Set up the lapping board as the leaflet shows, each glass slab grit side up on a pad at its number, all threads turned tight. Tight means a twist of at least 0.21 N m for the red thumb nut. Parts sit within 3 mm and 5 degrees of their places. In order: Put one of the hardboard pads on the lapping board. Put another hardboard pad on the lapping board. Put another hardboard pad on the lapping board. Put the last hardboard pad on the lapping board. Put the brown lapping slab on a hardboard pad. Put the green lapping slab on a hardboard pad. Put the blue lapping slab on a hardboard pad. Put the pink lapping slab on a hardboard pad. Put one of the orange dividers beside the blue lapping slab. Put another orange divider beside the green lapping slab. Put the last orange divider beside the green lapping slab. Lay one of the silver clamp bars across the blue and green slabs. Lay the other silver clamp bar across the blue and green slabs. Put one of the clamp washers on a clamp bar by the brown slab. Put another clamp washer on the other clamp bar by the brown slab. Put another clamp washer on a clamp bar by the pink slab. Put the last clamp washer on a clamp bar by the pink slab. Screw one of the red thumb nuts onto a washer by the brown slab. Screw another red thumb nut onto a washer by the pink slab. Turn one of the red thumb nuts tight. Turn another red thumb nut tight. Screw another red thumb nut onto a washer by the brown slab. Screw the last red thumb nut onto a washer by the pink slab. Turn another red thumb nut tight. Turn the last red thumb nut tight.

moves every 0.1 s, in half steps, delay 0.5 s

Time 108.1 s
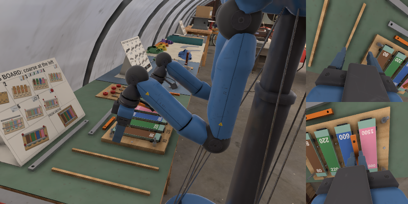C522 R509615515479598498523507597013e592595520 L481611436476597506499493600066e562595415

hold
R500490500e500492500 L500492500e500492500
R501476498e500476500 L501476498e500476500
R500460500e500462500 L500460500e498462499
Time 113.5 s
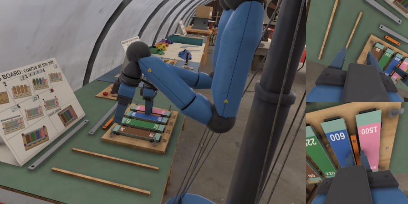C522 R510624515500600500524500597022e588576520 L481592435476597506499493600066e562576415

R544498611
R546500615501502498500
R546500615
R545500617
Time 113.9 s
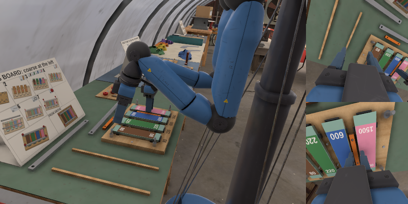C522 R512620520500600500524500597022e591576520 L481592435476597507499493600066e562576415

R545500617
R545500617
R546500619
R546500619502502501500
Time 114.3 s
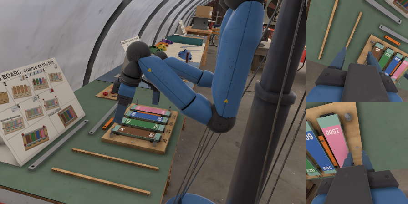C522 R521619543501600499525501597030e594576517 L481592435476597506499493600066e562576415

R545500617
R547498618
R545498617
R538502604
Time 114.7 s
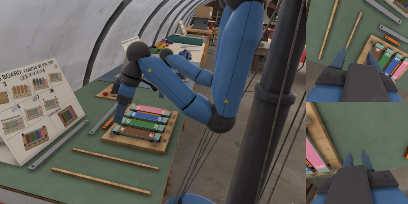C522 R531619568501600499525501597030e588576518 L481592435476597507499493600066e562576415

R532508586
R521516553
R507522520503500499500
R501516503
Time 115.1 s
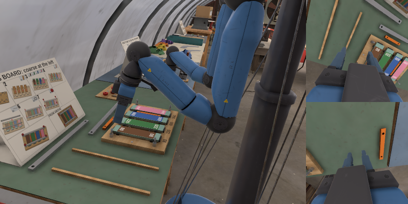C522 R541619594500600499526501597030e581575530 L481592435476597507499493600066e562576415

R500504500
hold
hold
hold
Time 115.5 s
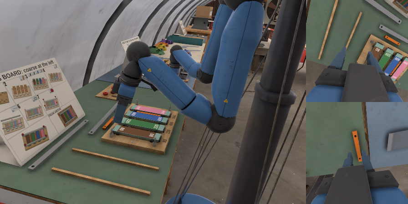C522 R547622609500600499526501597030e579574537 L481592435476597506499493600066e562576415

R496506500
R491512500
R493520501
R497526501
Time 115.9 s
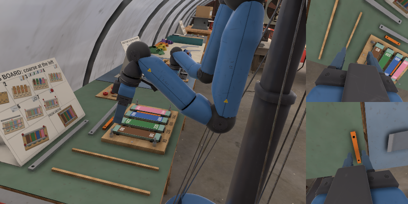C522 R547623609500600500526500597030e579574537 L481592435476597506499493600066e562576415

R499522502
R500514500
R500506500
hold
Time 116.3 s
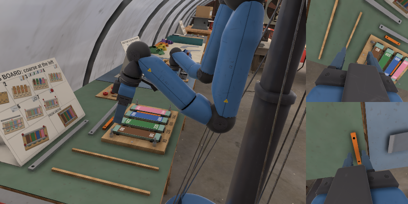C522 R546625609500600500526500597030e579574537 L481592435476597506499493600066e562576415

hold
R500500500500500500470
hold
hold
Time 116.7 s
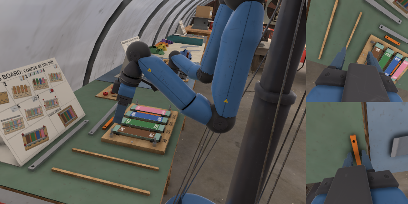C522 R545629609500600500526500597030e579574537 L481592435476597506499493600066e562576415

hold
hold
hold
hold
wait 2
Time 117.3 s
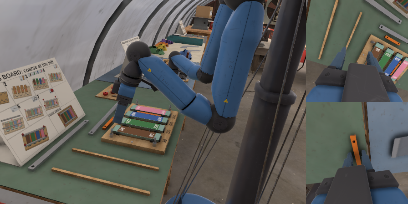C522 R545630609500600500526500597020e579574537 L481592435476597506499493600066e562576415

hold
R500486500
R499468497
R494442483
R487428461
R475446426
R463472395
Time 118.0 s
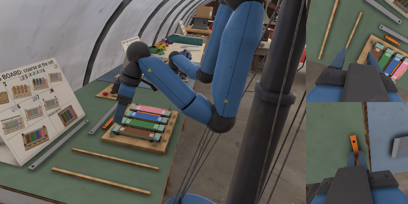C522 R545629609500600500526500597013e579574537 L481592435476597506499493600066e562576415

R456490377
R456498373
R457502375
R457502375
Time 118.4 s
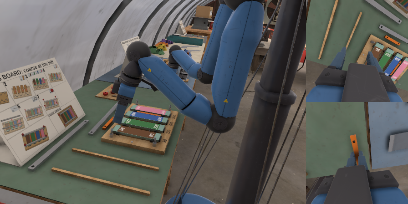C522 R543617603500600501526499597013e580575532 L481592435476597506499493600066e562576415

R457502375
R457500375
R457500375
R457502375
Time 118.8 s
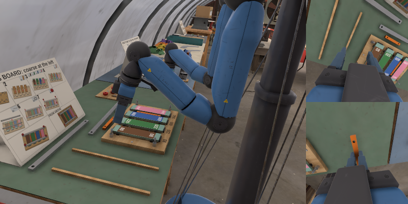C522 R534615577501600501526499597013e587576519 L481592435476597506499493600066e562576415

R457502375497498501500
R455500375
R455500375
R457500375
